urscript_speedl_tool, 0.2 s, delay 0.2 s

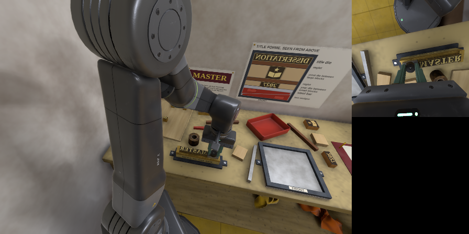R 152 536 367, 0 100 0, -95 0 31, 24. Camera 604, 0 68 73, 100 0 0

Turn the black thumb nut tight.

speedl(in_tool([0.000, 0.002, 0.001, 0.00, 0.00, 0.02]), a=5)
rq_move(165)
